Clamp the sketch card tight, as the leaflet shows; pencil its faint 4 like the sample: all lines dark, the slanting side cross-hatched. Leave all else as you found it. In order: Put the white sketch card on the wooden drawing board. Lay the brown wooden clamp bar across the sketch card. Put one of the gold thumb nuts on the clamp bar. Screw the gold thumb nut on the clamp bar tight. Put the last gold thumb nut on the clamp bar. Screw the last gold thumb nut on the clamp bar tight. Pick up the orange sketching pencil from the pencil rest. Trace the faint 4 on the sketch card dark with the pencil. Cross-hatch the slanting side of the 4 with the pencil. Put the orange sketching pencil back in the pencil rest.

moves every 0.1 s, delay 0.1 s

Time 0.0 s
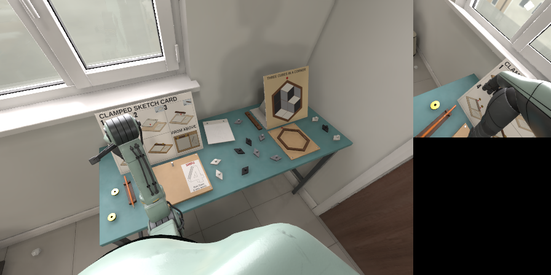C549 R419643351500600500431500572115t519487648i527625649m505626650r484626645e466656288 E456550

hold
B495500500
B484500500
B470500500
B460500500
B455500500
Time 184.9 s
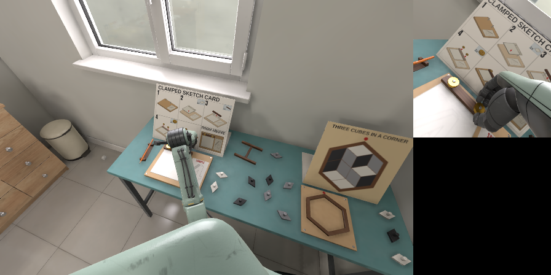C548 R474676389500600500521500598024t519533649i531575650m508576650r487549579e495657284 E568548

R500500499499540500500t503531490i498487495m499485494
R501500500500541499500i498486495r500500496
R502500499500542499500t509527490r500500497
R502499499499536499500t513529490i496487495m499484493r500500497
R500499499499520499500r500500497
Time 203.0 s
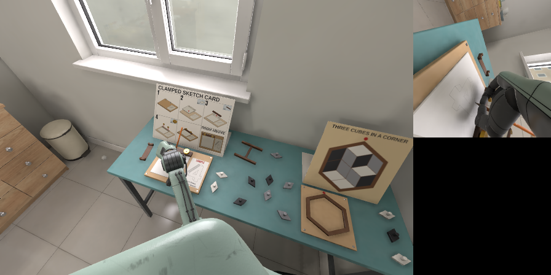C548 R459682387533577555414500551000t523545628i525564631m508554575r487552567e498665268 E568548

Rt502513494i503486491
Rt503515493i504485490
Rt503517492i504483488
Rt503517491i504482487
hold
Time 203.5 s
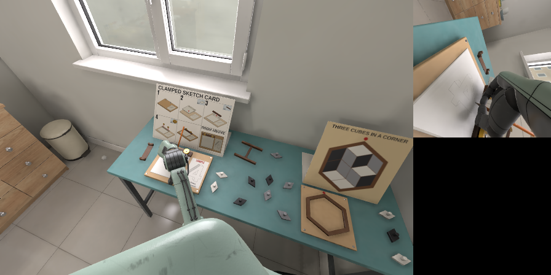C548 R460682388533577556414500551000t523546628i525564631m508554576r487552568e498665268 E568548

hold
R503501500
R504500499
R500500497
R494501495
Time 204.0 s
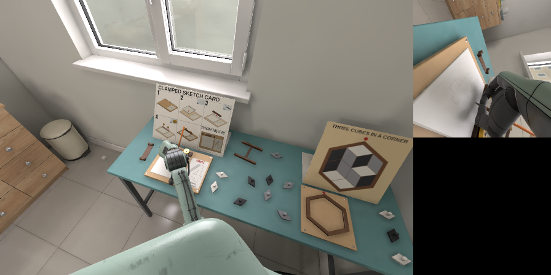C548 R461681387533577555414500551000t523546628i525564631m508554576r487552568e498665268 E568548

R491501493t502515492i503484488
R491501493t503517491i504482487
R491501493
R491501493
R491501493
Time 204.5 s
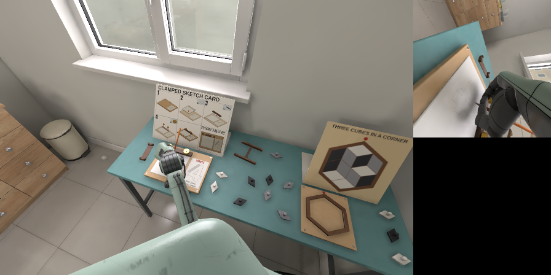C548 R457682384533576556414500551000t523546628i525564631m508554576r487552568e498665266 E568548

R491501493
R491501493
R491501493
R491501493
R491501493
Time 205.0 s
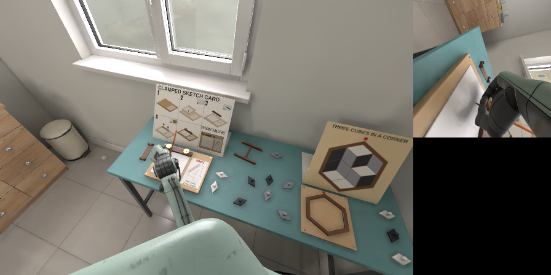C548 R452682380533576556414500551000t523546628i525564631m508554576r487552568e497666264 E568548

R491501493
R492501494
R495501495
R500501497
R504501501
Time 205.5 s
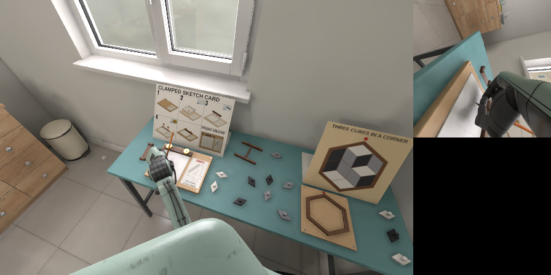C548 R449681378533576556414500551000t523546628i525564631m508554576r487552568e496666263 E568548

R507501505
R509500507
R509500507
R508501506t503515493i504483488
R508501506t502511495i503487490m500500499r500501499
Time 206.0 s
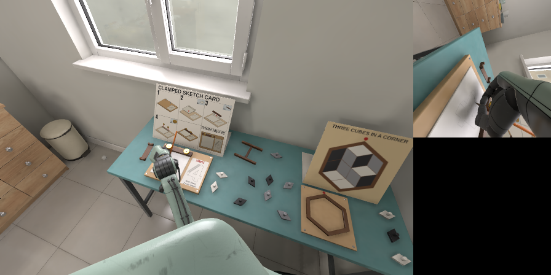C548 R453682380533577555414500551000t523546628i525564631m508554576r487552568e497666264 E568548

R508500507t502510496i503487491
R508500507t502512494i503486489
R508500507t503514493i504484488r500499500
R508500507t502510496i503487491
R508500507t501508497i502490493
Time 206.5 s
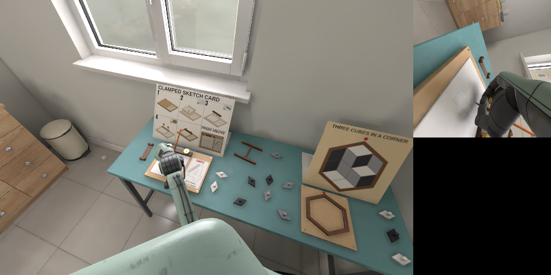C548 R457682384533577555414500551000t523545628i525564631m508554575r487552567e498665266 E568548

R509501507t501507498
R509501506
R507500506m500500501
R503500505
R499500504500500500500
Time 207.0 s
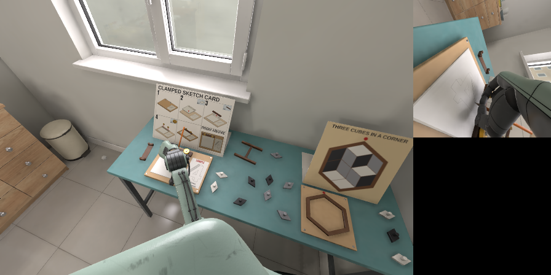C548 R462682387532577555414500551000t523545629i526564631m508554575r487552567e499665268 E568548

R498500503
hold
hold
hold
R497501497
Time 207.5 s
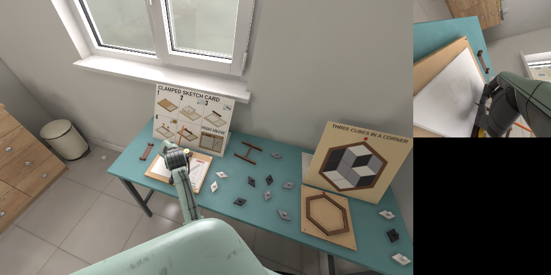C548 R461682388532577555414500551000t523545629i526564631m508554576r487552567e498664269 E568548

R493501494
R491501492t502508497
R491501492t502510496i502488491
R492501493t502511495i502486490
R492501494t503513494i503485489
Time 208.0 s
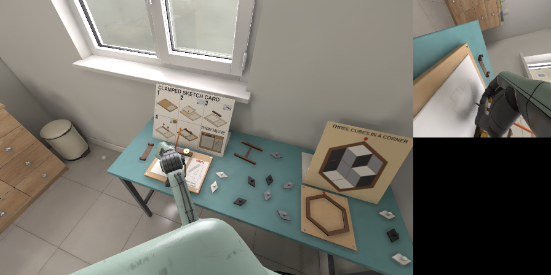C548 R457682385532577556414500551000t523545629i525564631m508554576r487552567e498665267 E568548

R492501493t503515493i504483488
R491501493t503517491i504482486
R491501493
R492501493
R492501493
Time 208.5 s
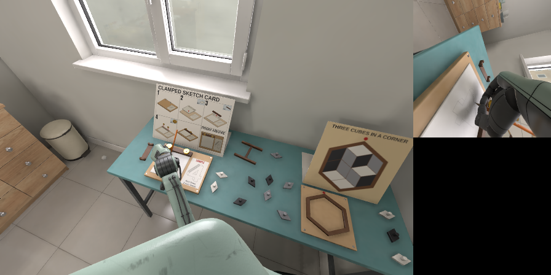C548 R453681381532577555414500551000t523546629i525564631m508554576r487552567e497665265 E568548

R491501493
R491501493
R492501494
R495500497
R498500501
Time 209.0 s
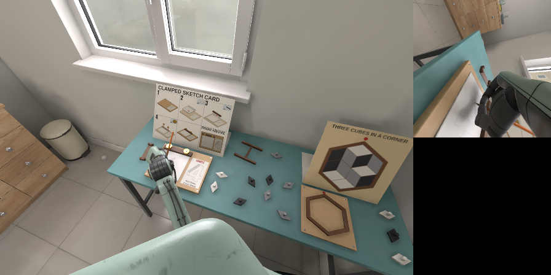C548 R449681378532577556414500551000t523546629i525564631m508554576r487552567e496666264 E568548

R503501504
R507500506t503513494i503485489m500500499
R509500507t502508497i502489492r500501499
R509501507t502506498i502490493r500501500
R508501506
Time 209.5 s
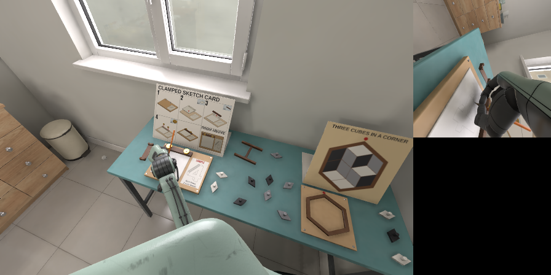C548 R451682381532577555414500551000t524546629i529564631m508554575r487552566e496665265 E568548

R508500506i498490493r500500501
R508500506i500490493m500500501
R508500506
R508500507
R508500507
